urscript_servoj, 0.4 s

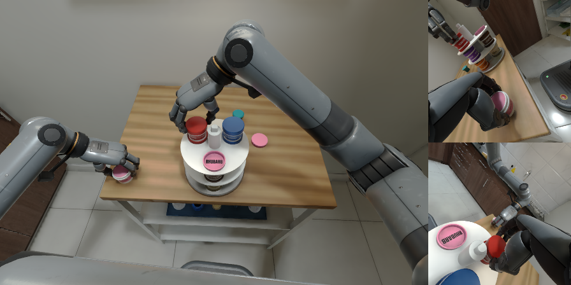R joints 51 24 -39 108 82 -87 -37, 457 84 187, 4 5 -100, -38 93 3, 47, tips 15 15 123, 26 79 125, 6 78 124, -14 43 57. L joints -19 53 6 126 85 -77 -57, 377 306 31, 1 -1 -100, -26 97 -1, 39, tips 16 -19 123, 26 -76 125, 6 -75 125, -13 -41 58. Torso joints 697. Base. Head 5 55. Camera 119 6 591, 57 5 -82, 9 -100 0
servoj([0.8818, 0.4199, -0.6892, 1.8824, 1.4356, -1.5267, -0.6459]) # right
rq_move(131) # right
set_thumb([0.015, 0.015, 0.123]) # right
set_index([0.026, 0.079, 0.125]) # right
set_middle([0.006, 0.078, 0.124]) # right
set_ring([-0.014, 0.043, 0.057]) # right
servoj([-0.3282, 0.9265, 0.1090, 2.1937, 1.4819, -1.3404, -0.9935]) # left
rq_move(150) # left
set_thumb([0.016, -0.019, 0.123]) # left
set_index([0.026, -0.076, 0.125]) # left
set_middle([0.006, -0.075, 0.125]) # left
set_ring([-0.013, -0.041, 0.058]) # left
set_torso([0.697])
set_base([0.000, 0.000, 0.0000])
set_head([0.0948, 0.9598])

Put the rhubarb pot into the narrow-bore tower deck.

servoj([0.8963, 0.4188, -0.6822, 1.8824, 1.4486, -1.5448, -0.6283]) # right
rq_move(120) # right
set_thumb([0.015, 0.012, 0.123]) # right
set_index([0.027, 0.081, 0.125]) # right
set_middle([0.006, 0.080, 0.124]) # right
set_ring([-0.013, 0.043, 0.057]) # right
servoj([-0.2587, 0.9929, 0.1926, 2.2783, 1.6211, -1.4666, -0.9481]) # left
rq_move(189) # left
set_thumb([0.021, -0.050, 0.114]) # left
set_index([0.025, -0.058, 0.121]) # left
set_middle([0.006, -0.056, 0.119]) # left
set_ring([-0.013, -0.042, 0.057]) # left
set_base([0.000, 0.000, -0.0002])
set_head([0.0919, 0.9591])
